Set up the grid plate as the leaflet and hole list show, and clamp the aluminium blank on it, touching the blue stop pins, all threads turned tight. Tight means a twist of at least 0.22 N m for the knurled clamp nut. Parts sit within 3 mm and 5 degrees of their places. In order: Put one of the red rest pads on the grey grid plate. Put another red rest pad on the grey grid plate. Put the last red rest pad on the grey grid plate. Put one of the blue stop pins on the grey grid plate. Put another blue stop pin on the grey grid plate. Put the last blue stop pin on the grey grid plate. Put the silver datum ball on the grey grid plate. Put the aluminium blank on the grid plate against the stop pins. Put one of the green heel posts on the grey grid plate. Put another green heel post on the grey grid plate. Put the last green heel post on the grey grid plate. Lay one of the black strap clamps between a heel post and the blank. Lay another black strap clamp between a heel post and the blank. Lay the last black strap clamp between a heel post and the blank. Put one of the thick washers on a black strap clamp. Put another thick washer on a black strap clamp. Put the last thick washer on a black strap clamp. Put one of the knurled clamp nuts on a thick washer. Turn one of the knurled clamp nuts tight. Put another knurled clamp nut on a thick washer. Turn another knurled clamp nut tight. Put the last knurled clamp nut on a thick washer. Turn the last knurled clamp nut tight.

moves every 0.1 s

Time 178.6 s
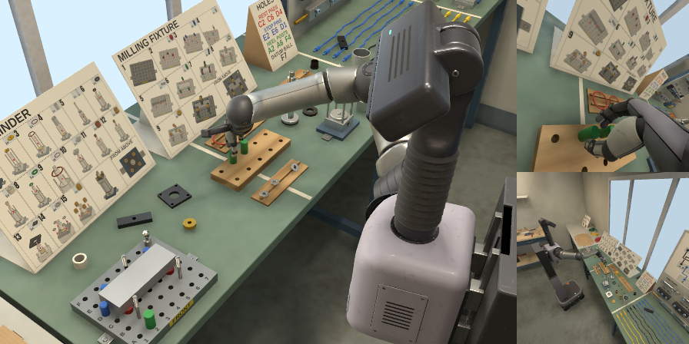C540 R483729541500600499483501599029t513518604i520560605m505560605r492534555e558660507

R500515499
R500508499
hold
hold
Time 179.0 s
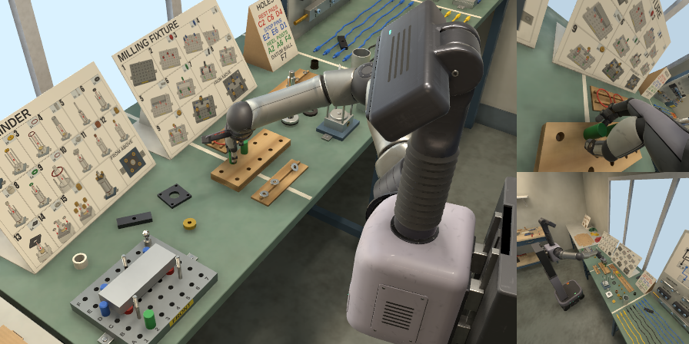C540 R483733541500600500483500599029t513518604i520560605m505560605r492534555e557661507

Rt500504500i500495500m500497500
Rt500505500m500496500
Ri500494500
Rt500504500i500494500m500496500
Rt500504500m500496500
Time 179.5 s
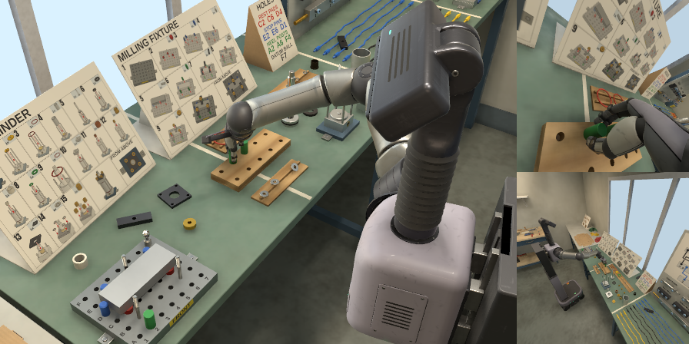C540 R483733541500600500483500599018t513524604i520553606m505555605r492534555e557661507

Rm500496500
Rt499500500m500501500
Rt500509497i499494498m500497499r500500499
Rt502517494i498490496m500493497r500500497
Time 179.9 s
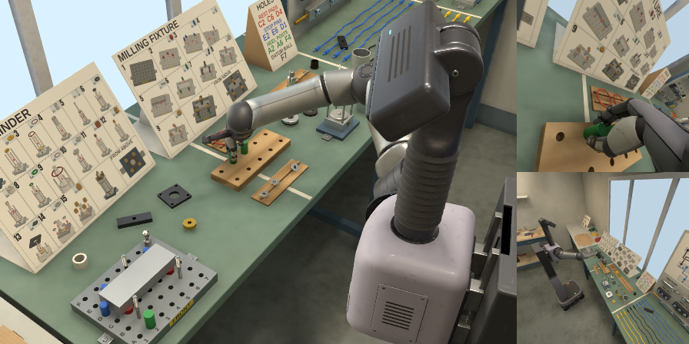C540 R482733541500600500483500599015t513525604i520552606m505553605r492534555e557661507

hold
Rt502516494i498490496
Rt502517494m499493497r500500498
Rt502518493i498489496r500500498
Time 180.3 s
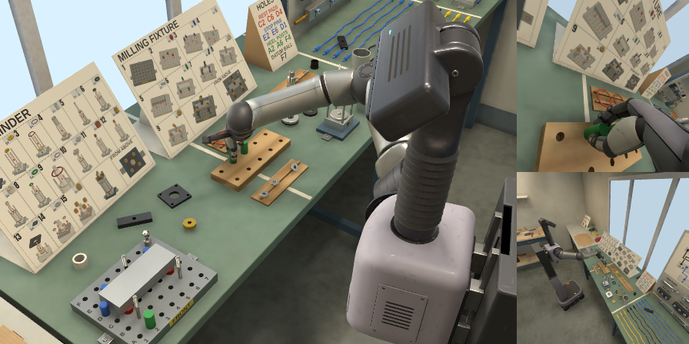C540 R483733541500600500483500599012t513527604i520551605m506552604r492534552e557661507

Rr500500498
Rr500500498
Rt503517494r500500498
hold
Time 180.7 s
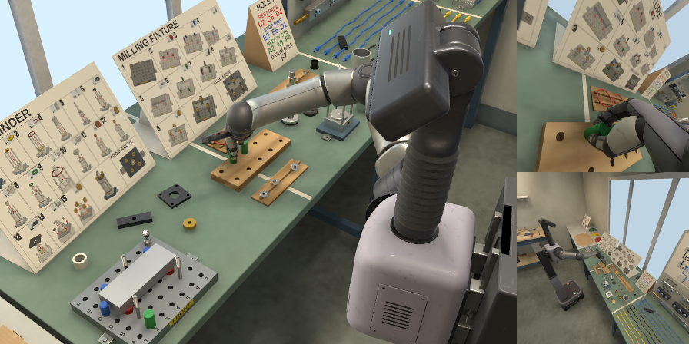C540 R482733541500600500483500599012t512527604i520551605m505552604r492534549e557661507

R500497499r500501498
R500494499
R500487498
R500478497e508498500
